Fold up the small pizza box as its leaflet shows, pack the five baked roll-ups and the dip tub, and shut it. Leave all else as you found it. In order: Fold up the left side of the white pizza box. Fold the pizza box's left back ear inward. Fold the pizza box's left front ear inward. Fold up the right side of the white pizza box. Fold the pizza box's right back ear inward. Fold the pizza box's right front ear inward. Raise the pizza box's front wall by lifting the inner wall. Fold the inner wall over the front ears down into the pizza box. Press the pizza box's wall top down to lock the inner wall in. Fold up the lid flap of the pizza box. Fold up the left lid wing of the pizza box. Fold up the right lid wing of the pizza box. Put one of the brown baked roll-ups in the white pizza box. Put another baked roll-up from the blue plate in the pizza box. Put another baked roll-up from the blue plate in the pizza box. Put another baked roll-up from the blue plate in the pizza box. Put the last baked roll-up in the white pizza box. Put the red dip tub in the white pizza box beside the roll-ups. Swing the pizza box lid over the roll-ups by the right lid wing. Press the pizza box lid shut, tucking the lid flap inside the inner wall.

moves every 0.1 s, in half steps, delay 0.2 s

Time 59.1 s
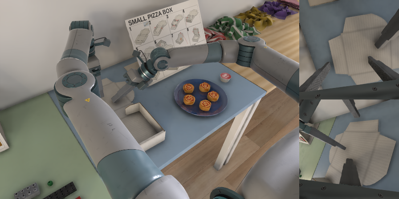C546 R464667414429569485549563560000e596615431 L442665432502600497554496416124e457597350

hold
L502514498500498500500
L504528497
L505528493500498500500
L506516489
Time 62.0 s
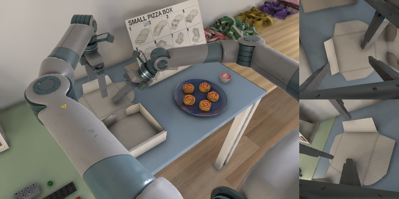C546 R464667414429569485549564559000e596615430 L448656424503600496555495417124e447592341

L500496498
hold
hold
hold
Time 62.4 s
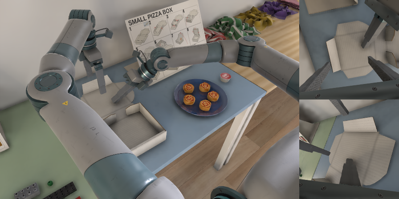C546 R464667414429569485549564559000e596615430 L447652424502600496555496417124e447590341

hold
hold
hold
L500500500
hold
L500502500
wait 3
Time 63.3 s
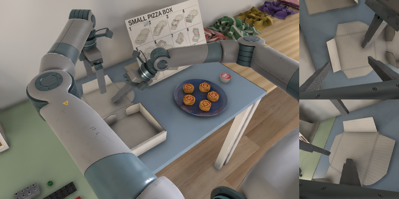C546 R464667414429569485549564559000e596615430 L447652424502600496555496417124e447590342

L497500492500484500476
L494500487500470500500
L491500483500460500500
L491502481500458500500
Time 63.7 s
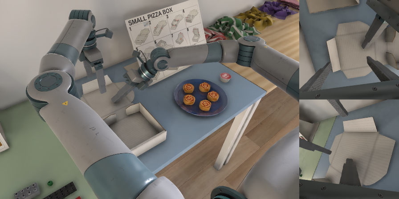C546 R464667414429569485549564559000e596615430 L447653424502600497559496420102e447590341

L491502481500458500500
L493502481500458500500
L491502483500458500500
L491502483500458500500
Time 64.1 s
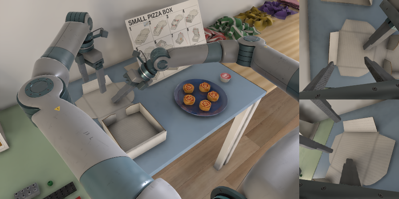C546 R464667414429569485549564559000e596615430 L445653421503600498578496438100e444591338

L491502483500460500500e488500486
L493502483500460500500e488496488
L493502483500458500500
L495502485500458498500
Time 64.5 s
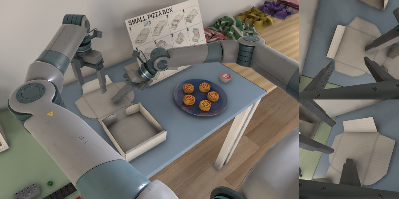C546 R464667414429569485549564559000e596615431 L444653418503600499592497460100e440592334

L493502485500458498500
L494504487500458498500
L494504487500458500500
L494506487500458500500
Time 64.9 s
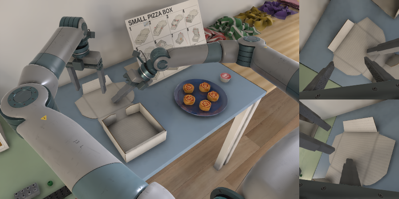C546 R464667414429569485549564559000e596615431 L443654415504600499599496486100e437592331

L496506487500458500500
L496510487500458500500
L495516481500458500500
L492524477500460500500
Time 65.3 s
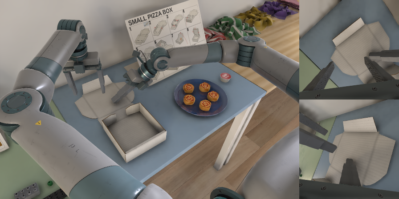C546 R464667414429569485549564559000e596615431 L442655413504600501599496513100e435593328

L494530477500460500500e484514478
L494536479500460498500e487516482
L497540480500460498500
L499540484500462500500
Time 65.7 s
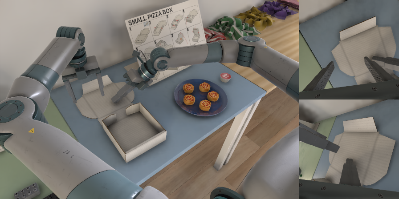C546 R464667414429569485549564559000e596615431 L441659409503600502592496538100e432595324

L500526490500474500500
hold
L500502498
hold
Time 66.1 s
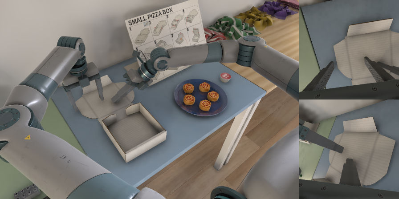C546 R464667414429569485549564559000e596615430 L441665407503600502583496556100e430598321

hold
L500516500
L502530502
L505530503
L509518505
L515508508
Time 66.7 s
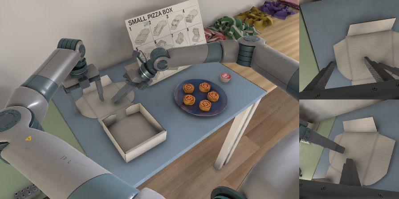C546 R464667414429569485549564559000e596615430 L441668407503600502582496557100e430600321

L522506513
L520500513
L516494510
L515486508502500498500
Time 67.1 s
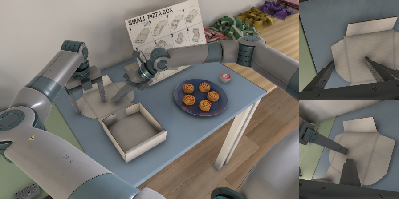C546 R464667414429569485549563559000e596615430 L442670408502600502582497557101e431601322

L516478510
L520470511502500498507
L527466514503500495500
L533458519510500484500
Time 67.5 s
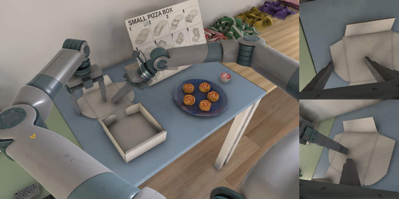C546 R464667414430569485550563559000e596614431 L442668408502600501582498557103e432600323

L538456522518500473500e490498485
L538462522521500468500e484508474
L535476519521500470500e484518476
L531488517518500473500e486522478
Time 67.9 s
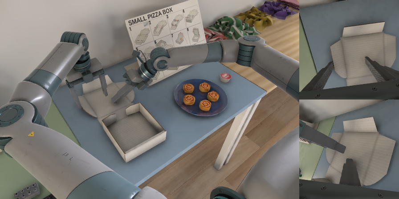C546 R464667414430569485550563560000e596614430 L445661410506600505582492557104e431597323

L531492517518500473500
L527498516518500473500
L525504514518500471500
L522506513518500473500
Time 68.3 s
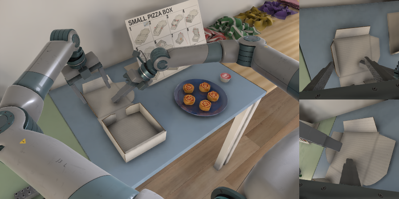C546 R464667414429569485549563560000e596615430 L449656413520597515580475555101e429598319

L522512513516500475500
L525520514513500482500
L527530514508500487500
L524538512
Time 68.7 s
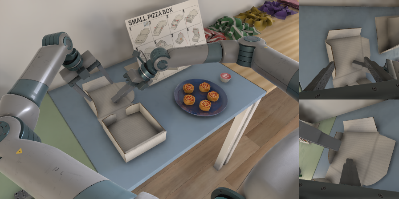C546 R464667414429569485549564559000e596615430 L453654416534591523575459552098e427603316

L522532513
L515530508
L509524505
L506520501
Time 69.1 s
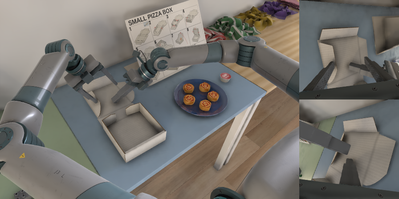C546 R464667414429569485549564559000e596615431 L457659418538589526573454550100e428607316

hold
L504492501
L504474501
L495458495
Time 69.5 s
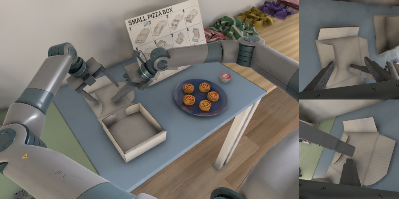C546 R464667414429569485549563559000e596615431 L458661419538589527573454550099e428609316

L483454484
L468462477e487478480
R498512498 L459470472
R498488498 L461472474
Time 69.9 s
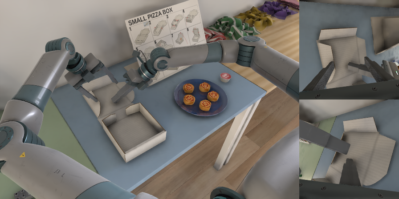C546 R464667414429569485549563559000e596615431 L457656418538589526573454550100e427606316

R498464498 L472470478
R498460498 L484474486
hold
hold
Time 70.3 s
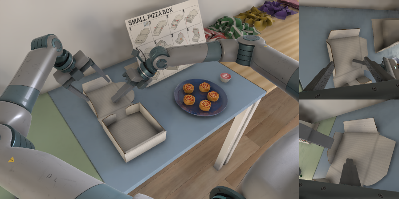C546 R463666414430570485550563559000e596613431 L450651414539588527572453550100e425603311

R504496499
hold
hold
hold
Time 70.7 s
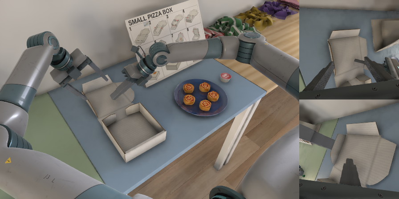C546 R463662414430570485550563560000e596611431 L449649413539588527573453550100e424602310

L504498499
L506498499
hold
hold
hold
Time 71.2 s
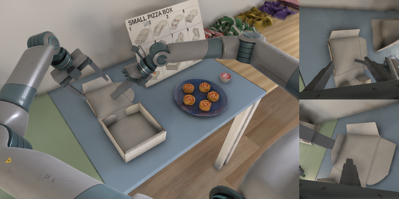C546 R464662414430570485550563560000e596611431 L449649413539588527573453550100e424602310

R508478525500500500540 L510506496511500502460
R514464548500500498540 L519512495519502505460
R517464552502502488540 L525516492527502506460
R516482534504504473540 L527512492529502505460
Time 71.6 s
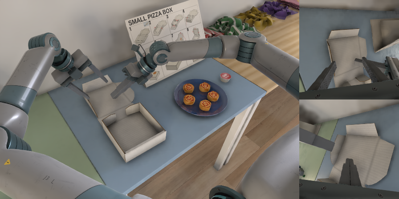C546 R464661416430570485550563560015e596611431 L450650413538588529573452548070e424602310

R514492522504504463540 L525514492529502505460
R515498516505506459531 L521514493529502505473
R517500516505506459500e432442481 L521516494529502505500
R517500516507506458500 L522522496527502506500
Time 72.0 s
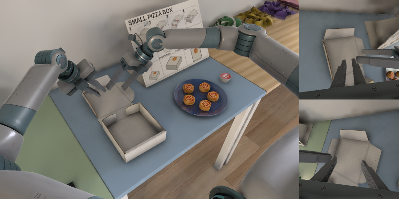C546 R467657423442581488561553560094e592604431 L455653412535583544576447539004e420608299

R518502513505504459500 L521534494519502505500
R518502511505504459500 L519550493e501532482
R518502511505506459500 L513556494e503524491
R516502512507506458500 L508552497
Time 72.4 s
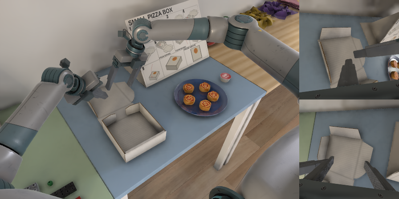C546 R469658426465593492574533559100e580594427 L458658411533577555578445530000e418614291

R516506512508506460500 L504540497
R516512512506504465500 L502530500
R513528508504504477500 L502522500
R509540503 L502520500
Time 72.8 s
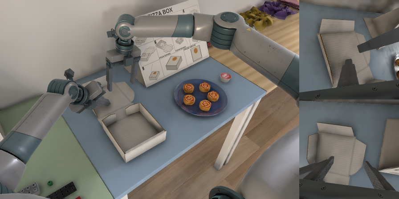C546 R472659428489599496581511557100e566588420 L459667410533576556578445529000e419618289

R504536501501500496500 L502520500
hold
R500504502 L502518500498500500500
hold
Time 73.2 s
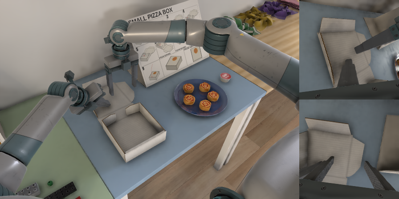C546 R473665429497600498583504556100e559591416 L459668410533576556578444529000e419619289

hold
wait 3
R500500502
hold
hold
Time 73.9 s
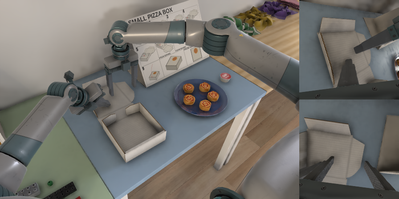C546 R473665429497600498582503556100e559592415 L459668410534575557578444528000e419619289

hold
R502516500
R502530498498500502500
R499530496
R495516495
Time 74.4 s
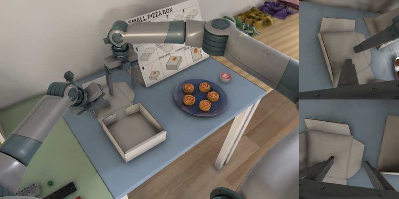C546 R473666429497600498582503556100e558592415 L459668410534575557578444528000e419619289

R486504490
R479504485
R482498487
R488492490e489494492
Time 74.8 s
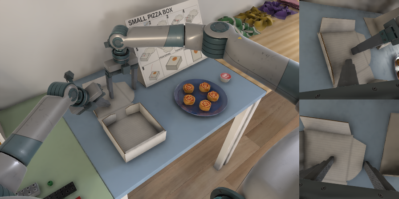C546 R472669429497600498583504556101e558595415 L459668410534575557578444529000e419619289

R488484490
R486476488
R483472484
R479466481497500505507
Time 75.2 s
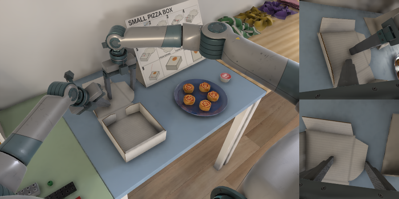C546 R471669428498600498583503556103e556594413 L459668410534575556578444529000e419619289

R474460478490500514500
R470456475482500525500
R470462475479500532500
R471474474479500530500
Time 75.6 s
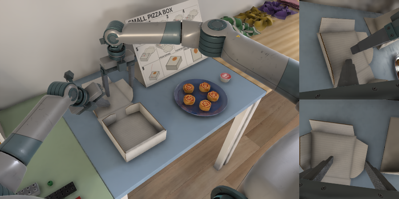C546 R469663427497600498582504556104e555591412 L459668410533576556578444529000e419619289

R474484476480500528500
R474488478480500526500
R476496480480500526500e532526521 Le503510508
R479502481480500526500
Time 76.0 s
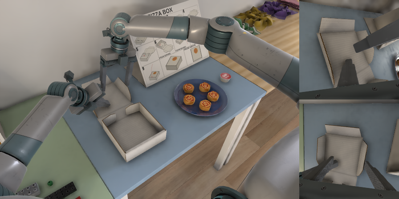C546 R465657424482598488580522555102e561591417 L459668410533575557578444529000e419619289

R481506483482502525500
R481510483483502523500
R479520483487502518500
R477528481490500512500
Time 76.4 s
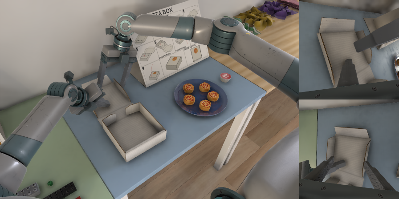C546 R461654421469593479576538553099e566594420 L459668410533575557578444529000e419619289

R479536483
R481532485
R488530490
R493526493
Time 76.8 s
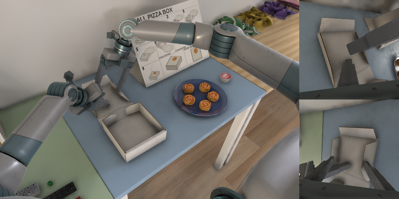C546 R457657418462589474573546550100e566599420 L459668410533575557578444529000e419619289

R497520496
hold
R500490498
R500472498
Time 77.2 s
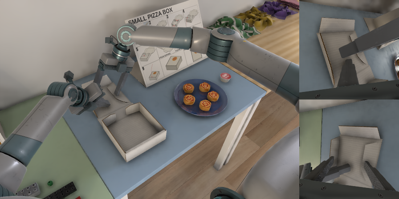C546 R455661417462588474573547550100e565602419 L459668410533575557578444529000e419619289

R509456505
R522454513
R534462523e533478519
R541470528 L506514499
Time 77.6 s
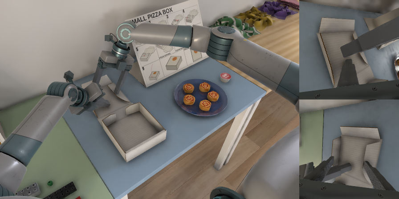C546 R456658417462589474573546550100e565600420 L459668410533575557578444529000e419619289

R539472526 L506490499
R532468521 L506466499
R520474511 L506460499
hold
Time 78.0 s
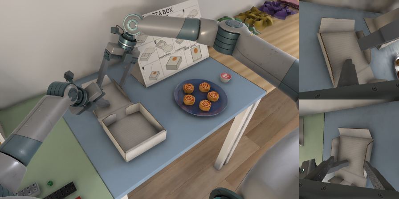C546 R462652422461588473573547550100e572596423 L459667410533576556578444529000e419619289

hold
hold
hold
hold
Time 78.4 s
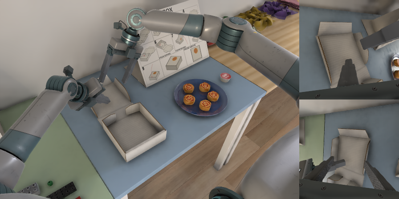C546 R464649423461588473573547550100e574594424 L459663410533576556578445529000e418617290

hold
R504498497 L502498500
R506498497
hold
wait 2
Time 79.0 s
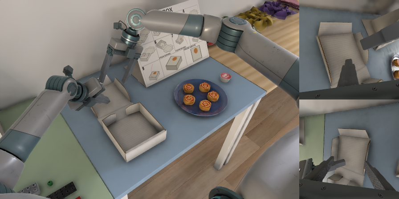C546 R464649423461588473573547550100e574594424 L459663410533576556578445529000e418617290

R537498492500500500460 L502462500
R574498484500500500460 L501428494e494462503
R610500478500500502461 L498410474501506504500
R625500474500500500500 L494422448499512506500
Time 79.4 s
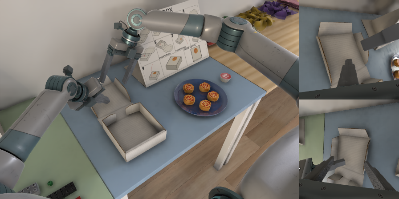C546 R465649423461588473573547550099e576594425 L459661410533576556578444529000e418617290

R630506477503500493500 L485448417497524509500
R629510481508498485500e592482519 L479468394496534513500
R631514485515498477500 L474482377494540515500
R634516488518498471500 L472486367494542515500
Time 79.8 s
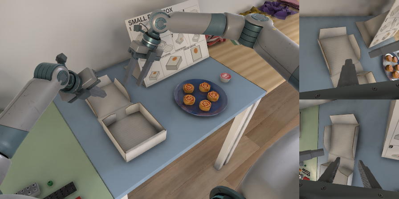C546 R486649419461589475573546550060e597594433 L458647402534577553582447524000e416609284

R640516489519498469500 L472486363494542515500
R643516493519498469500 L472486363494540515500e494474416
R647518492519498469500 L472486367492540515500
R645516493518500471500e559474499 L474486375494538515500
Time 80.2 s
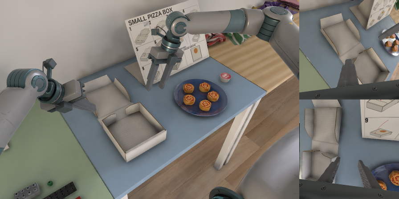C546 R510652417475596484579529554060e612589434 L452645379538582542590456504000e413606268

R633514493516500473500e554474497 L478490392494534513500
R614512494514500475500 L482492416496526511500
R574508496509498482500 L490496449497516507500
hold
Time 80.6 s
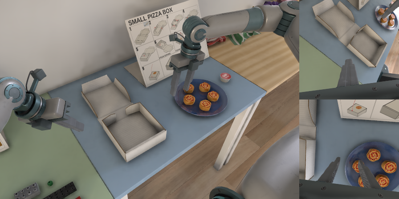C546 R535655415492600496582509557060e624584434 L447642357539587531592465484000e413601253

L501498494498502500500
R504500499
hold
R504502497
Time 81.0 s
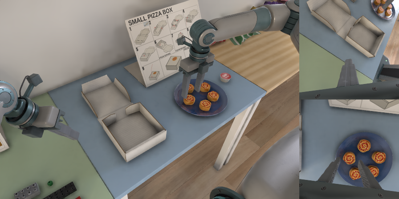C546 R544656415499600500582501558060e627582434 L446642351539588527592467478000e414600249

R502520500
R501540504
R501548504
R502542502
